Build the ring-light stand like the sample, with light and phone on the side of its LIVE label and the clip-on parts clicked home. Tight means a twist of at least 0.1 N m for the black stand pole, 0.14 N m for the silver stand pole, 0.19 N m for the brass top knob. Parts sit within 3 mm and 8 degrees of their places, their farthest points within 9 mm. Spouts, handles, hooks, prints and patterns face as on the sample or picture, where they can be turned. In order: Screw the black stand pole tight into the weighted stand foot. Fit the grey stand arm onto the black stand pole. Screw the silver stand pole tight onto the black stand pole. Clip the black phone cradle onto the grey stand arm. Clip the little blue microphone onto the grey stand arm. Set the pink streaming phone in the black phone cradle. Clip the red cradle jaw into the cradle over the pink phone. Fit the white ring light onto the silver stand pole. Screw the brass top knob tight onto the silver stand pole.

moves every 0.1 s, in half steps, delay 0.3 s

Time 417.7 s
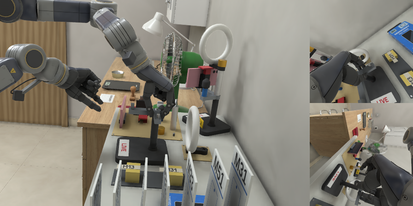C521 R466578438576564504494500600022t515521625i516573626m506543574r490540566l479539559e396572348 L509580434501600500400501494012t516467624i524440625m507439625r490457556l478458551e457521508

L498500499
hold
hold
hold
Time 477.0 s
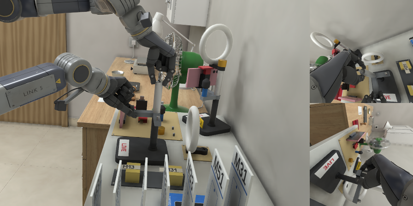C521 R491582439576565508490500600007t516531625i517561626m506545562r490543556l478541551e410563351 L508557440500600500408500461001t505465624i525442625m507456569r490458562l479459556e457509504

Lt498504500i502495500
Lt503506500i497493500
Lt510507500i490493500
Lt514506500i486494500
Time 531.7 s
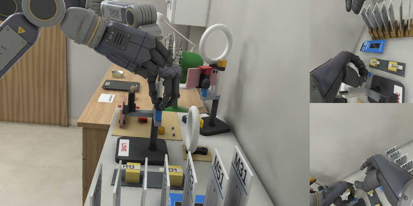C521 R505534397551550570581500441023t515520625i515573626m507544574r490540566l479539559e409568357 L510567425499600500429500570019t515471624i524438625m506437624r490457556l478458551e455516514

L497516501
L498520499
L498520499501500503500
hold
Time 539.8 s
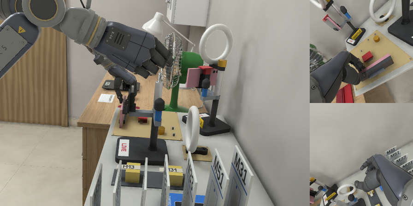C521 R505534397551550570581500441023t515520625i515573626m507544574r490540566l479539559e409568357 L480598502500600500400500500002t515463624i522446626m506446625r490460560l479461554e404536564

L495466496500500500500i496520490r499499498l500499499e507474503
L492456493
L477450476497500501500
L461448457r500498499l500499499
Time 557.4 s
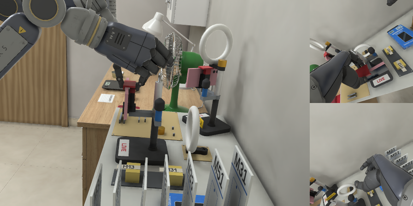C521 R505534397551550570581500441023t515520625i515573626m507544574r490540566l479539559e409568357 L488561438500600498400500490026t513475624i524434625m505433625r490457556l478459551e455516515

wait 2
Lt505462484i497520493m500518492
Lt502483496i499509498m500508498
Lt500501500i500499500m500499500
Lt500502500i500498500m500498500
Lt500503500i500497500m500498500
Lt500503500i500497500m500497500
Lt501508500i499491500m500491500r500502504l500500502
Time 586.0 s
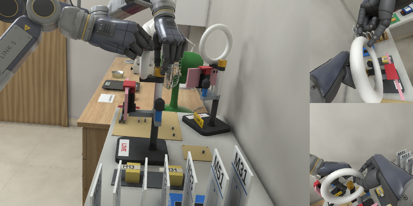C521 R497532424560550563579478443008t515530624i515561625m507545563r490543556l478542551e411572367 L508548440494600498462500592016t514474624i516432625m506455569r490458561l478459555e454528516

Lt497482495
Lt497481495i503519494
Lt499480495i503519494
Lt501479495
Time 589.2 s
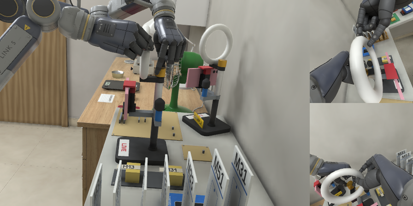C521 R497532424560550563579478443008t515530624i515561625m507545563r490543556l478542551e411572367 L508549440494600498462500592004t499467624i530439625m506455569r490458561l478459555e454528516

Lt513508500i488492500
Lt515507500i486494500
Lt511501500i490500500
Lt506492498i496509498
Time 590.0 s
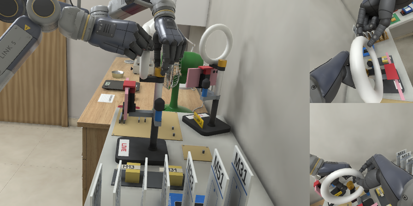C521 R497532424560550563579478443008t515530624i515561625m507545563r490543556l478542551e411572367 L509549440494600498462500592014t514473624i515433625m506455569r490458561l478459555e454528516

Lt498481495i504520494
Lt499480495i504520494
Lt501479495i503521493
Lt502479496
Lt504479496i500520493
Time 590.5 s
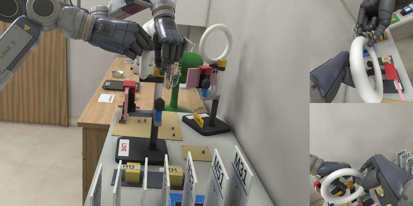C521 R497532424560550563579478443008t515530624i515561625m507545563r490543556l478542551e411572367 L508549440494600498462500592012t509472624i519434626m506455569r490458561l478459555e454528516

Lt505479497i497520494
hold
Lt498500501i503502500
Lt496503500i505499499
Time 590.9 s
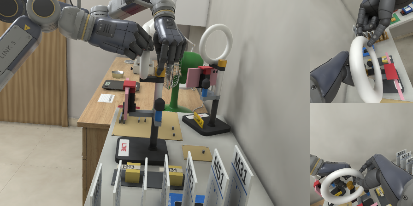C521 R497532424560550563579478443008t515530624i515561625m507545563r490543556l478542551e411572367 L508549440494600498462500592005t502466623i527438625m506455569r490458561l478459555e454528516

Lt498504500i504498499
Lt503506500i497495500
Lt510508500i490493500
Lt515508500i486493500
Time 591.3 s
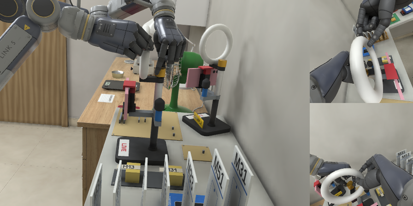C521 R497532424560550563579478443008t515530624i515561625m507545563r490543556l478542551e411572367 L509549440494600498462500592005t497467624i531439625m506455569r490458561l478459555e454528516

Lt513504500i488497500
Lt508496499i494505499
Lt504486497i499514497
Lt502481495i501519495
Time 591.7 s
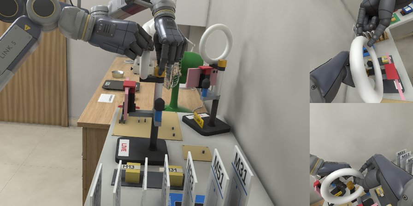C521 R497532424560550563579478443008t515530624i515561625m507545563r490543556l478542551e411572367 L508549440494600498462500592017t510475624i520431625m506455569r490458561l478459555e454528516

Lt498482495i502519494
Li503519494
Lt498481495i504519494
Li505519494
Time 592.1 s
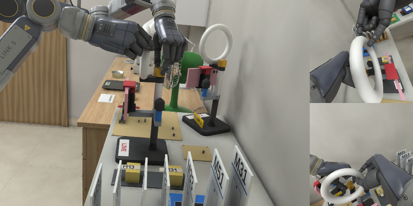C521 R497532424560550563579478443008t515530624i515561625m507545563r490543556l478542551e411572367 L509549440494600498462500592012t514472624i515434625m506455569r490458561l478459555e454528516

Lt500480495
Lt501479496i503520494
Lt502479496i501520494
Lt504479497i500520494
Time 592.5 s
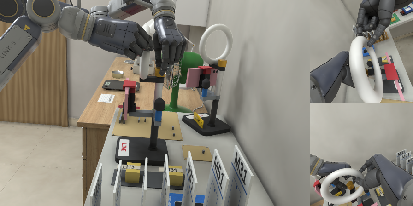C521 R497532424560550563579478443008t515530624i515561625m507545563r490543556l478542551e411572367 L508549440494600498462500592011t509471624i520435625m506455569r490458561l478459555e454528516

Lt505479496i497520493
Lt497498500i503503499
Lt496502500i504500499
Lt496503501i503498500
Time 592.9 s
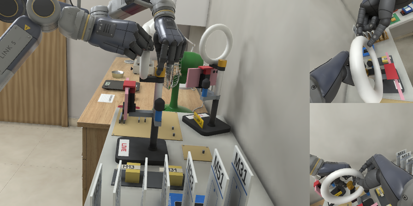C521 R497532424560550563579478443008t515530624i515561625m507545563r490543556l478542551e411572367 L508549440494600498462500592004t502466624i528439626m506455569r490458561l478459555e454528517

Lt500505500i499496500
Lt508507500i493493500
Lt514508500i487492500
Lt515507500i486495500
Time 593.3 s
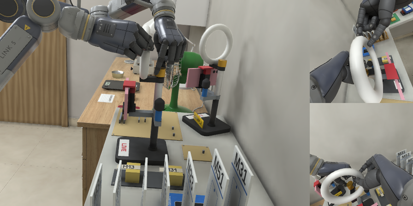C521 R497532424560550563579478443008t515530624i515561625m507545563r490543556l478542551e411572367 L509549440494600498462500592007t497468625i532438625m506455569r490458561l478459555e454528516

Lt510500499i491501499
Lt505489498i497511498
Lt502482496i501518496
Lt498481495i503520495
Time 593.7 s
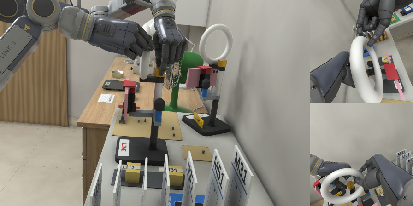C521 R497532424560550563579478443008t515530624i515561625m507545563r490543556l478542551e411572367 L509549440494600498462500592019t512476625i517430625m506455569r490458561l478459555e454528516

hold
Lt498482495
Lt500481495i503519494
Lt500480495i503519494
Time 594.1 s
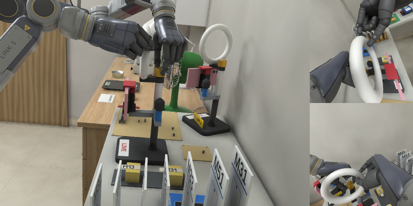C521 R497532424560550563579478443008t515530624i515561625m507545563r490543556l478542551e411572367 L508549440494600498462500592012t513472624i516434625m506455569r490458561l478459555e454528516

Lt501479496i503519494
L498498499t502478496i501519494
Li499520494
Lt505479496
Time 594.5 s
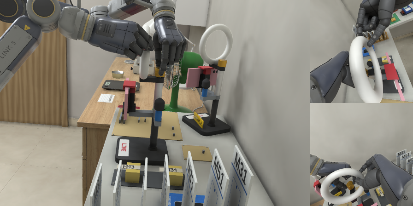C521 R497532424560550563579478443008t515530624i515561625m507545563r490543556l478542551e411572367 L508549440494600498462500592010t507471624i521436625m506455569r490458561l478459555e454528517

Lt497497500i503504499
Lt496500500i505501499
Lt496501500i506500499
Lt498502500i502498500
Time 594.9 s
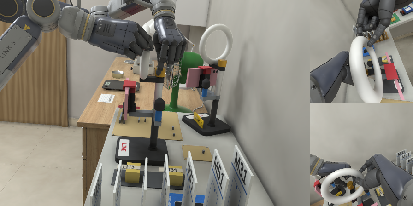C521 R497532424560550563579478443008t515530624i515561625m507545563r490543556l478542551e411572367 L508549440494600498462500592005t501467624i527439626m506455569r490458561l478459555e454528516

Lt504506500i495494500
Lt512508500i489492500
Lt515507500i485493500
Lt512503500i489498500
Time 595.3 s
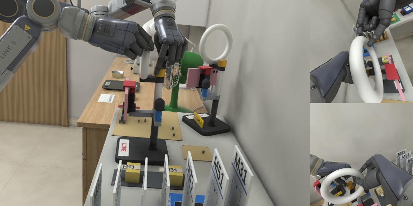C521 R497532424560550563579478443008t515530624i515561625m507545563r490543556l478542551e411572367 L509549440494600498462500592007t497469624i532438625m506455569r490458561l478459555e454528516

Lt507494499i495507499
Lt503485497i500516497
Lt502480495i502519495
Lt498482495i503519495
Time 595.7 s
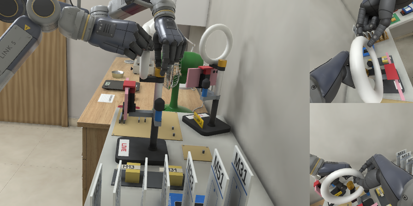C521 R497532424560550563579478443008t515530624i515561625m507545563r490543556l478542551e411572367 L509549440494600498462500592017t513475624i516431625m506455569r490458561l478459555e454528516

Lt498482495i503518494
Lt498481495i503518494
Lt499480495i503519494
L497498501t500479495i503519494
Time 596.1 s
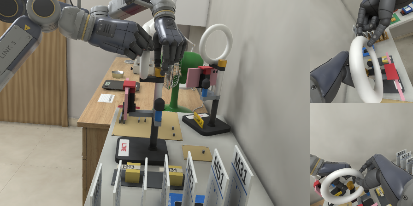C521 R497532424560550563579478443008t515530624i515561625m507545563r490543556l478542551e411572367 L509549440494600498462500592012t513472624i517435625m506455569r490458561l478459555e454528516

Lt501478496i502519494
Lt503478496i501520494
hold
Lt506480496i497520493
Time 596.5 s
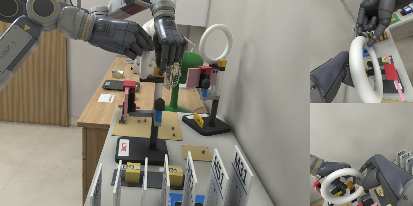C521 R497532424560550563579478443008t515530624i515561625m507545563r490543556l478542551e411572367 L508549440494600498462500592010t506470624i522436626m506455569r490458561l478459555e454528516

Lt497499500i503502499
Lt495502500i504499499
Lt497503500
Lt502505500i499495500
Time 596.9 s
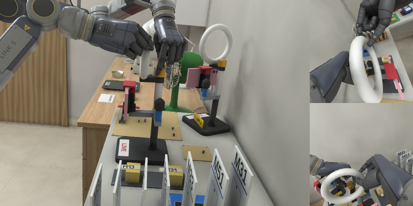C521 R497532424560550563579478443008t515530624i515561625m507545563r490543556l478542551e411572367 L508549440494600498462500592003t501465624i529440626m506455569r490458561l478459555e454528516

Lt509508500i492493500
Lt514508500i486492500
Lt514506500i487495500
Lt509498499i492503499
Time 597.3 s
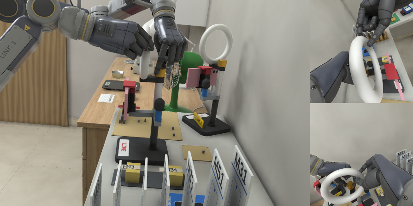C521 R497532424560550563579478443008t515530624i515561625m507545563r490543556l478542551e411572367 L508549440494600498462500592009t499470624i531436625m506455569r490458561l478459555e454528516

Lt505488498i498513498
Lt502481496i501519496
Rt502513496i502489496 Lt498482496i502519495
Lt498482495i503519494
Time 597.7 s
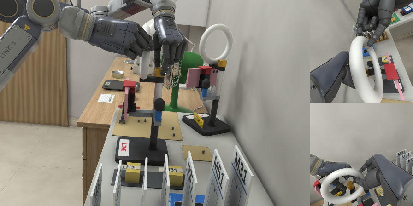C521 R497532424560550563579478443008t515530624i515561625m507545563r490543556l478542551e411572367 L508549440494600498462500592016t514474624i516432625m506455569r490458561l478459555e454528516

Lt498481495i504519494
Lt498481495i504519494
Lt499480495i504520494
Lt500479496
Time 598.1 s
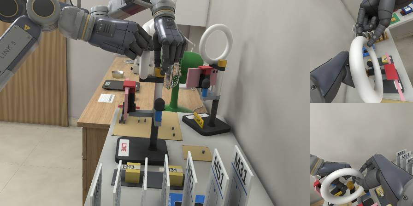C521 R497532424560550563579478443008t515531624i516562625m507545563r490543556l478542551e411572367 L508549440494600498462500592012t512472624i516434625m506455569r490458561l478459555e454528516

Lt502478496i501520494
Lt504478496i499520493
Li497520493
Lt497498500i502503499
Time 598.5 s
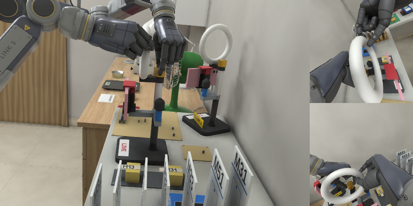C521 R497532424560550563579478443008t515531624i516562625m507545563r490543556l478542551e411572367 L508549440494600498462500592009t505470624i524436626m506455569r490458561l478459555e454528516

Lt496501501i503500500
Lt496502501i504499500
Lt500503500i501497500
Lt507506500i495494500
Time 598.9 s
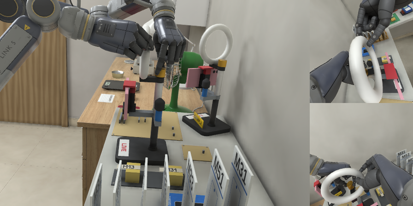C521 R497532424560550563579478443008t515531624i516562625m507545563r490543556l478542551e411572367 L508549440494600498462500592005t499467624i529439625m506455569r490458561l478459555e454528516

Lt513508500i488492500
Lt515507500i486494500
Lt511502499i490500499
Lt506492498i496509498
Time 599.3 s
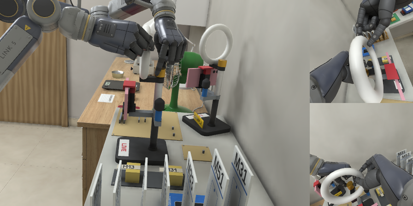C521 R497532424559550563579478443008t515531624i516562625m507545563r490543556l478542551e411572367 L509549440494600498462500592011t502471625i528434626m506455569r490458561l478459555e454528516

Lt502483496i500517496
Lt502480495i502519495
Lt498481495i503519495
hold
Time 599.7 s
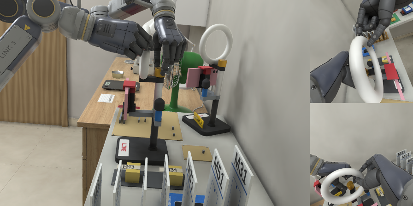C521 R497532424560550563579478443008t515531624i516562625m507545563r490543556l478542551e411572367 L508549440494600498462500592015t515474624i516433625m506455569r490458561l478459555e454528516

Lt497481495i503520494
Lt498480495i503520494
Lt499479495i504520493
Lt500478495
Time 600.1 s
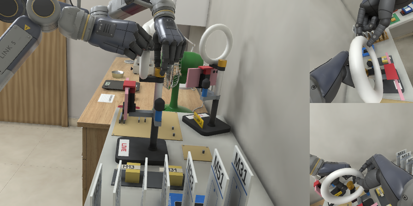C521 R497532424560550563579478443008t515531624i516562625m507545563r490543556l478542551e411572367 L508549440494600498462500592013t512472624i517434626m506455569r490458561l478459555e454528516

Lt502478496i500520494
Lt505478497i498520494
Lt506479497
Lt497499500i503502499
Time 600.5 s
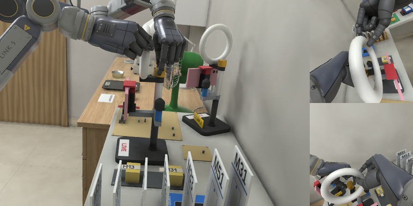C521 R497532424560550563579478443008t515531624i516562625m507545563r490543556l478542551e411572367 L508549440494600498462500592008t504469624i525437625m506455569r490458561l478459555e454528516

Lt496503500i503498500
Lt498505501i502497500
Lt503507500i497495500
Lt511508500i491492500
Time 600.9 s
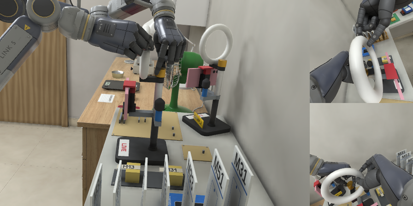C521 R497532424560550563579478443008t515531624i516562625m507545563r490543556l478542551e411572367 L508549440494600498462500592003t498465624i531440625m506455569r490458561l478459555e454528516

Lt515507500i486493500
Lt513504499i488497499
Lt508496499i493505499
Lt504486497i499514497
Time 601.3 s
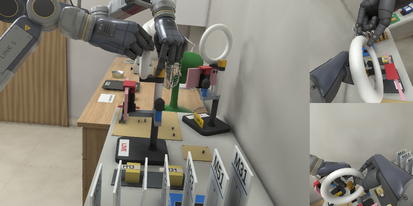C521 R497532424559550563579478443008t515531624i516562625m507545563r490543556l478542551e411572367 L509549440494600498462500592014t504473625i525433626m506455569r490458561l478459555e454528516

L498500499t502481496i501519496
Lt498482495i502519495
Lt498482495i503519494
Lt498481495i504519494
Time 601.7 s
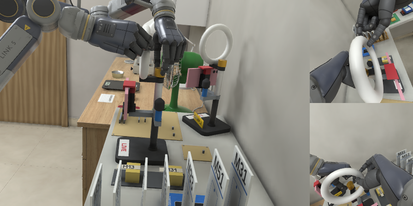C521 R497532424560550563579478443008t515531624i516562625m507545563r490543556l478542551e411572367 L508549440494600498462500592013t514473624i516434625m506455569r490458561l478459555e454528516

Lt499480495i505519494
Lt500479495
Lt501479496i503519494
Lt502479496i500520494
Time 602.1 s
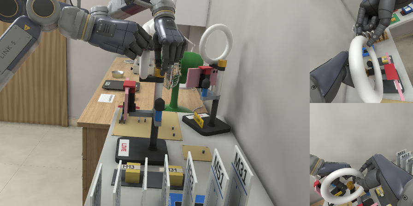C521 R497532424560550563579478443008t515531624i516562625m507545563r490543556l478542551e411572367 L508549440494600498462500592012t510472624i517435625m506455569r490458561l478459555e454528516

Lt504479496i499520494
Lt506479496i497520493
Lt497498500i503502499
Lt496502500i503499499
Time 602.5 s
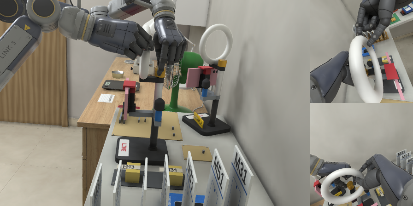C521 R497532424560550563579478443008t515531624i516562625m507545563r490543556l478542551e411572367 L508549440494600498462500592006t503468624i526438626m506455569r490458561l478459555e454528516

Lt497503500i503498500
Lt500505500i499496500
Lt507508500i493493500
Lt514508500i487492500
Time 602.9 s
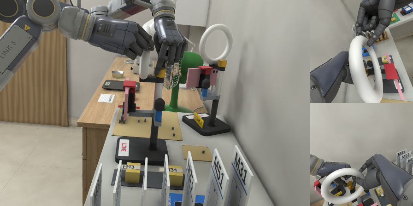C521 R497532424560550563579478443008t515531624i516562625m507545563r490543556l478542551e411572367 L508549440494600498462500592005t498467624i531439625m506455569r490458561l478459555e454528516

Lt515506500i486494500
Lt510499500i491501500
Lt505490498i497511498
Lt503482496i501518496
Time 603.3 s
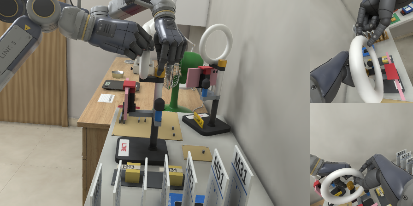C521 R497532424560550563579478443008t515531624i516562625m507545563r490543556l478542551e411572367 L509549440494600498462500592017t508475624i522431625m506455569r490458561l478459555e454528516

Lt498481495i502519495
hold
Lt498482495i504518494
Lt499481495i504519494
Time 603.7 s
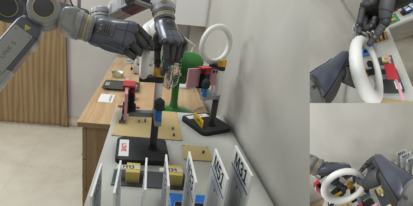C521 R497532424560550563579478443008t515531624i516562625m507545563r490543556l478542551e411572367 L509549440494600498462500592013t515472624i516434625m506455569r490458561l478459555e454528516

Lt499480495i504519494
Lt501479496i503519494
Lt502478496i502519494
Li499520494
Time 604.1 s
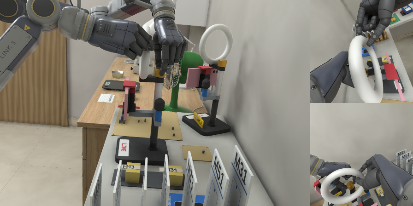C521 R497532424560550563579478443008t515531624i516562625m507545563r490543556l478542551e411572367 L508549440494600497462500592011t509472624i519435625m506455569r490458561l478459555e454529516

Lt505479496
Lt497498500i503504499
Lt496500500i505502499
Lt495501500i505500499
